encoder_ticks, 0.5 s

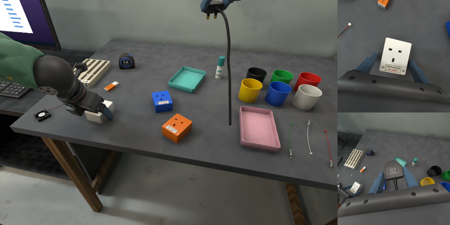R joints 165 19 -147 123 -76 22 61, 694 -36 317, 64 28 -71, 40 -91 0, 49. L joints -25 130 12 142 -110 39 72, 559 304 20, 40 -9 -91, -21 -98 1, 88. Torso joints 466. Camera 141 13 432, 73 9 -67, 13 -99 0
3923,2269,377,3445,1183,2299,2742,49,1759,3522,2190,3669,794,2494,2863,88,466

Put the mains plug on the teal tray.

3748,2315,466,3421,915,2385,2929,39,1903,3538,2166,3674,987,2502,2728,88,467
